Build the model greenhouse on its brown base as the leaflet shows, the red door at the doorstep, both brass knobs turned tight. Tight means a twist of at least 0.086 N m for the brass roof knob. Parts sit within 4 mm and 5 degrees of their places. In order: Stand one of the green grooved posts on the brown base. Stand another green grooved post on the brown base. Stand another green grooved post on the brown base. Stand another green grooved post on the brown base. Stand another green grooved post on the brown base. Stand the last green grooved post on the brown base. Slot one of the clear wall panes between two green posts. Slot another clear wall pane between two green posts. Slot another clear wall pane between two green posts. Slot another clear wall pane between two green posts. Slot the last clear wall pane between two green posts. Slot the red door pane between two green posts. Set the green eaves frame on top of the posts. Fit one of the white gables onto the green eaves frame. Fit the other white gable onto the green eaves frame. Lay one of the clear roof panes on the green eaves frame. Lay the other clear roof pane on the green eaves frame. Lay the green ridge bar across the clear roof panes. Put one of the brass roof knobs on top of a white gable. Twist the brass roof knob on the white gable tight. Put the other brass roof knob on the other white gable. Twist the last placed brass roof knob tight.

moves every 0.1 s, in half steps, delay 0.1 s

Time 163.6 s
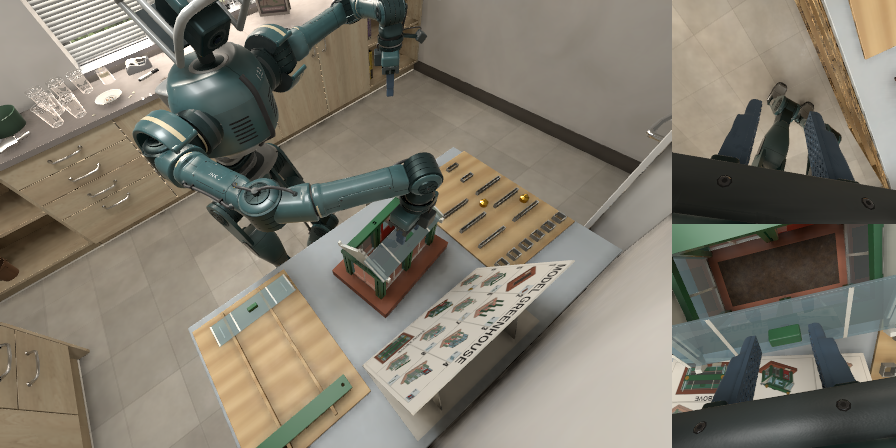C554 R519660353494600505569501573044e448611344 L520641473500600500491501400040e495603542

R448450505502502502500
R420472507
R398500507502504504500
R388520506502504504500
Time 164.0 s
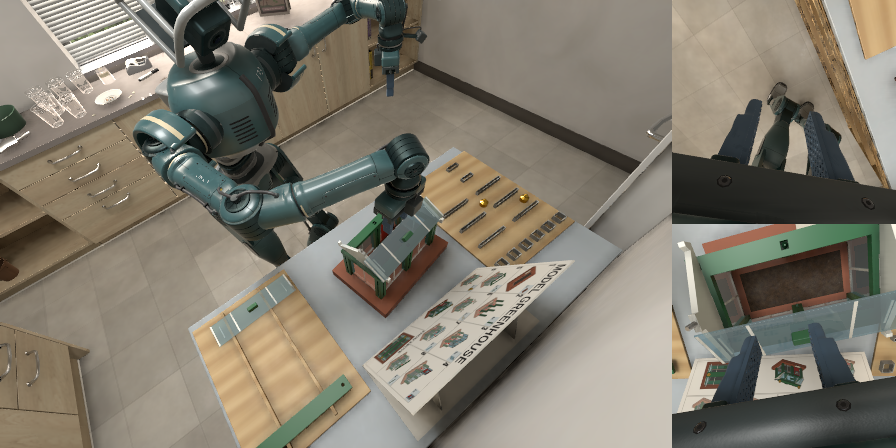C554 R507649354494600505569500572044e437609331 L520641473500600500491500400040e495603542

R385534498504504504500
R384538488504504504500
R386540478505504506500
R387540472505504506500
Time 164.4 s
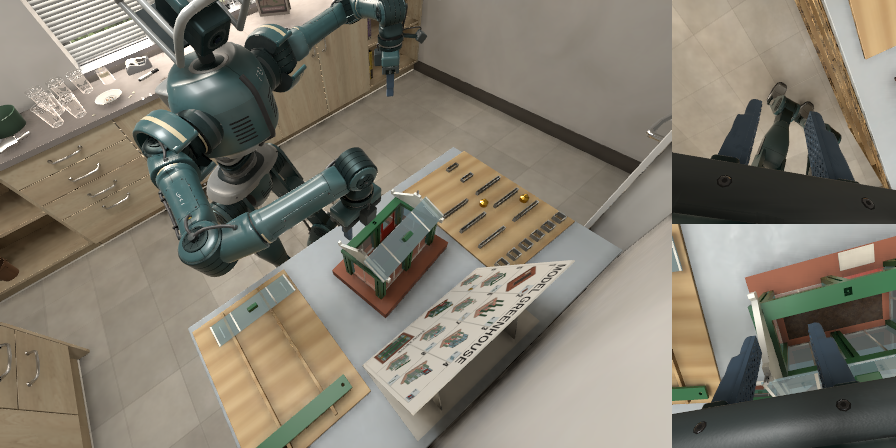C554 R486655354493599507571500570044e422613321 L520641473500600500491500400040e495603542

R388542466504506504500
R388542464504506504500
R390542462504504504500e384502478
R394542461504504504500
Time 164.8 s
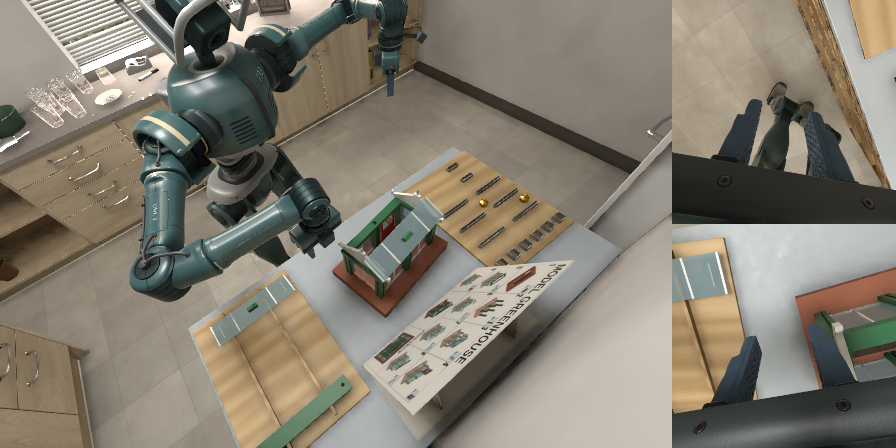C554 R463663347491599510574500567044e399617312 L520641473500600500491500400040e495603542

R394540459502504504500
R392542458503504506500
R398540459504504504500
R400542461504506504500
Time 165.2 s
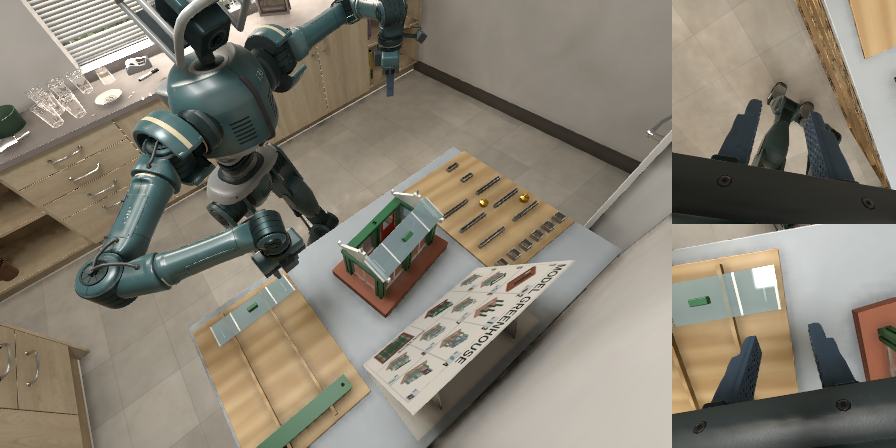C554 R440672339489599513575500566044e374616311 L520641473500600500491500400040e495604542

R402546461
R410546464502504504500
R423548469
R440548475502502502500
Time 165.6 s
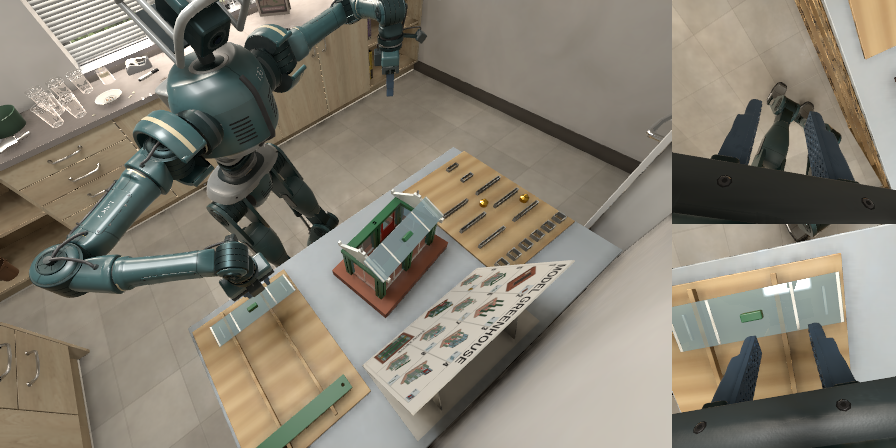C554 R418683330487598516578500563044e351612318 L520641473500600500491500400040e495604542

R462542483
R481532492
R494516497
R498506500
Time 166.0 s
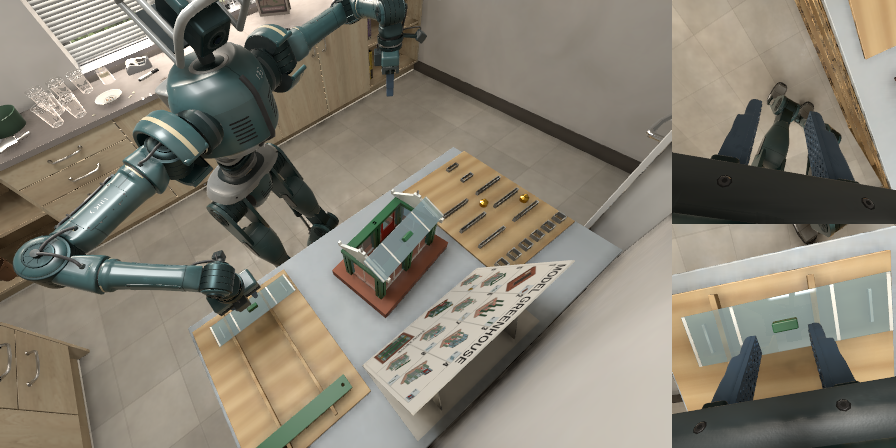C554 R411691327486598517578500563044e348611320 L520641473500600500491500400040e495604542

hold
hold
R502514502500502502500
R502532502
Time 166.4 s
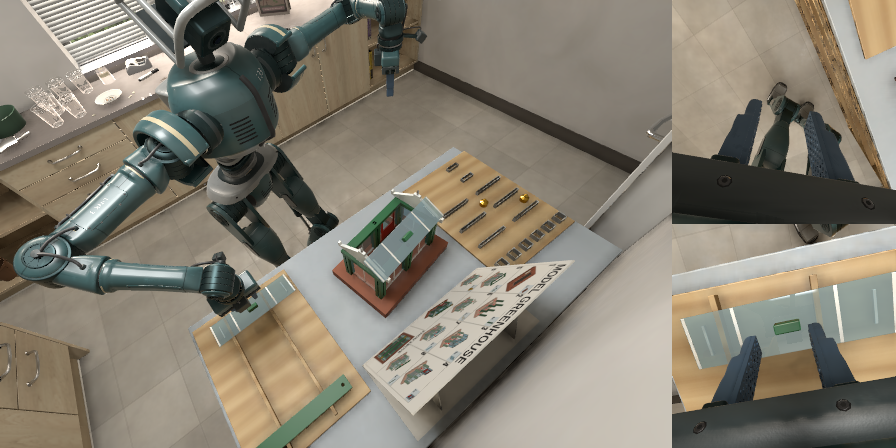C554 R411692327486598517578501562044e348611319 L520641473500600500491500400040e495604542

R502546502
R500548500
R500540500
R500528500498500500460
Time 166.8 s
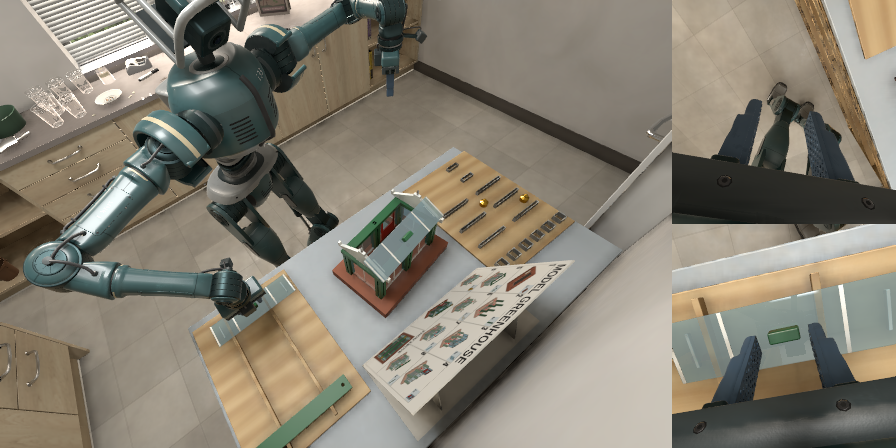C554 R411701327485598517579501562044e352613318 L520641473500600500491501400040e495604542

R500516500498500500460
R500508500500500500460
R500504500500500500465
hold
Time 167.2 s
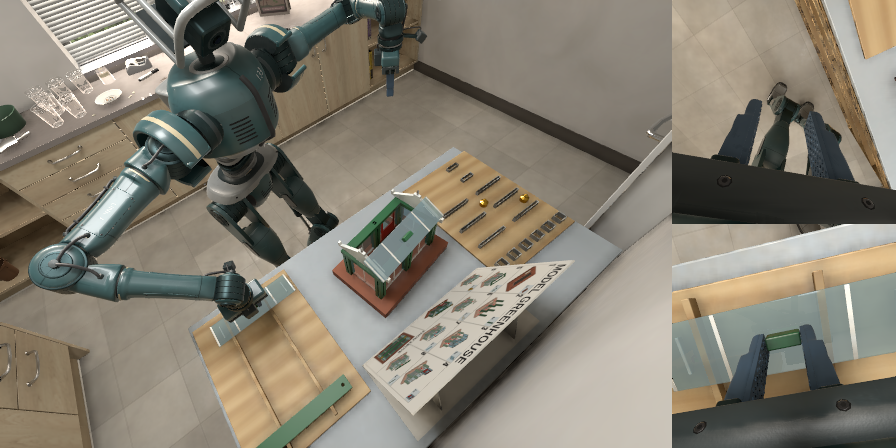C554 R411703327485598516578502562030e353614317 L520641473500600500491500400040e495604542

hold
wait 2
R500482500
R502460502
R511434509498500498500
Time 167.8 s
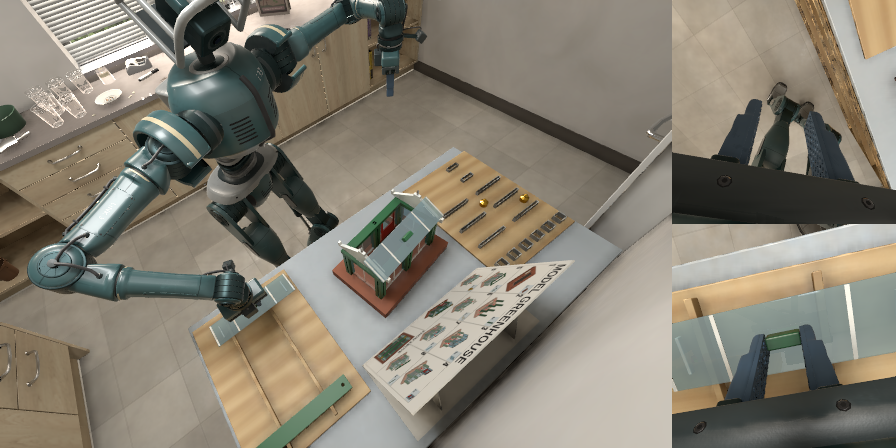C554 R411701327485598516578502562029e352614317 L520641473500600501491501400040e495604542

R524418518496498496500
R543418532494498497500
R562426545491498495500
R577440557491496491500
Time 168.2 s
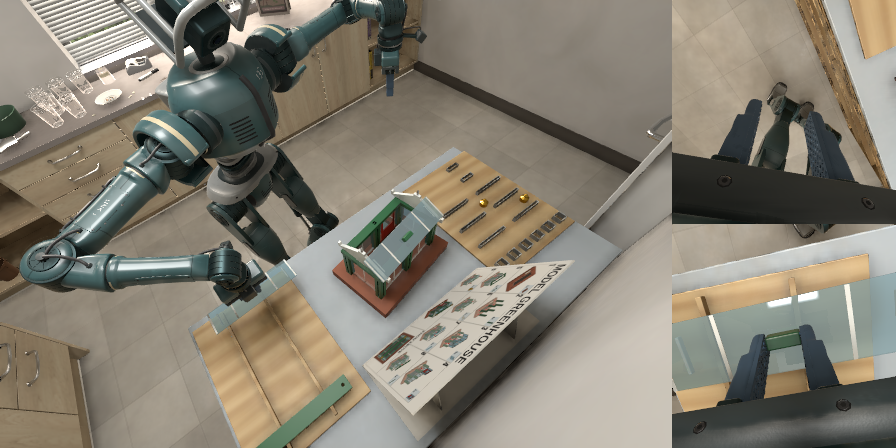C554 R418685332488599512578502563029e351612318 L520641473500600501491501400040e495604542

R584450563489494489500e582518472
R591458568487494489500e602518471
R597462570487496487500e620516477
R601468571487496487500
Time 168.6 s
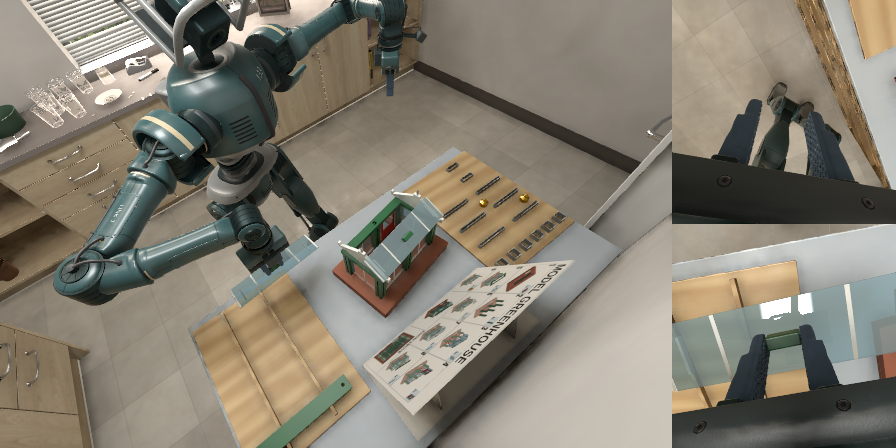C554 R438674347496600502576501565029e374617312 L520641473500600501491501400040e495603542

R603466569487496487500
R604468565487494487500
R608466562487494485500
R610466556487494485500
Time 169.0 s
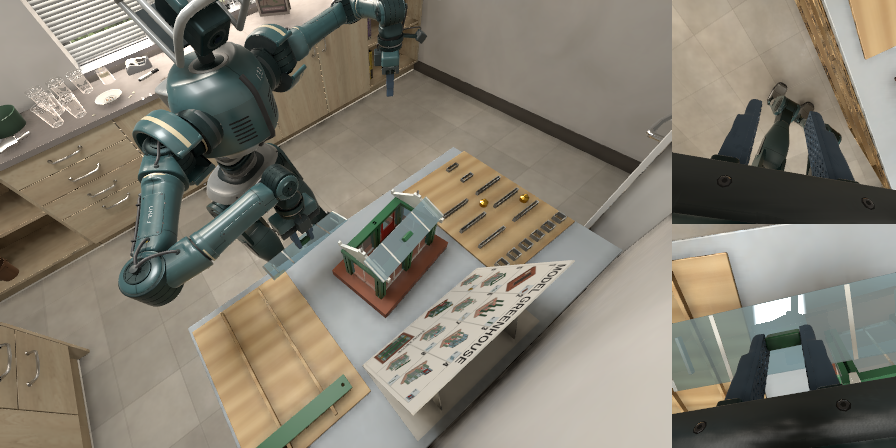C554 R460667361506600492573501568029e403619313 L520641473500600501491501400040e495603542

R613466552487494485500
R616468544489494487500
R616468536489496487500
R602472523491496489500
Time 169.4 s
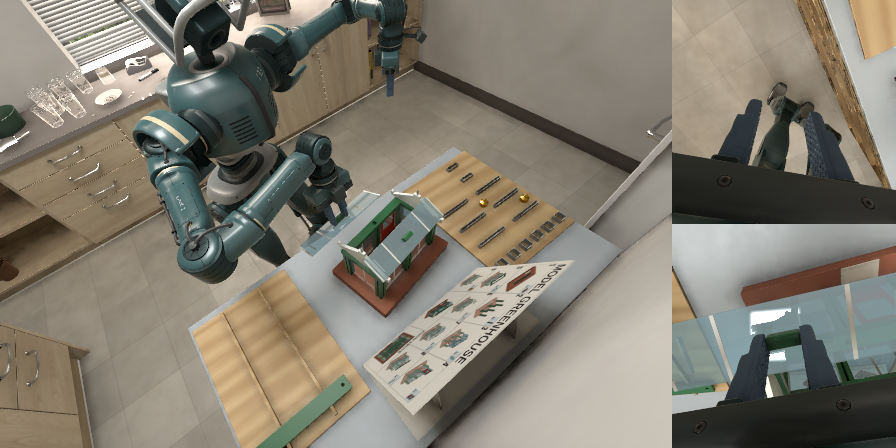C554 R484660370515597483571501570029e427616324 L520641473500600501491501400040e495603542

R589476512491496489500
R567484504493496491500
R542490502
R522496500
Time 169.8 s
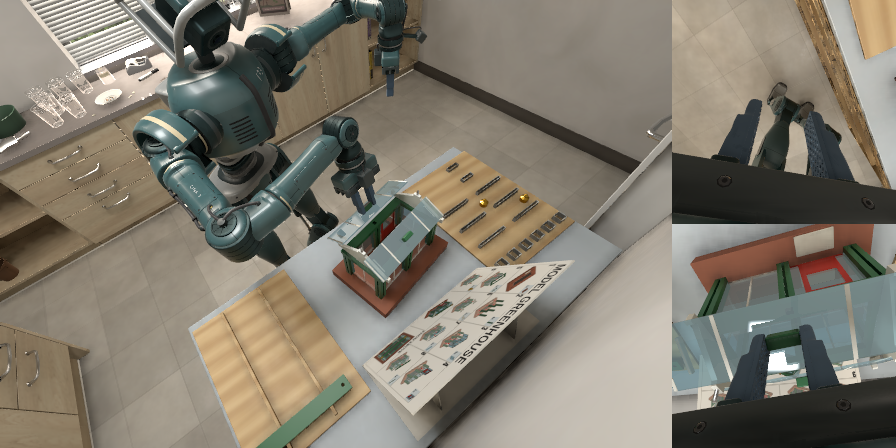C554 R499656372521596479570500572029e436613330 L520641473500600501491501400040e495603542

hold
R500500498
hold
hold
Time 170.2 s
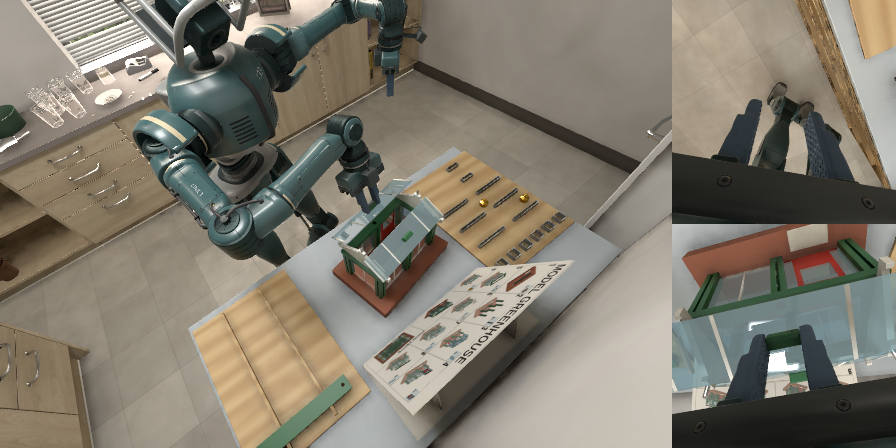C554 R500656372521595479570500572029e436613331 L520641473500600500491501400040e495603542

hold
R504510496498500500500
R507520491
R511526489
R511526489
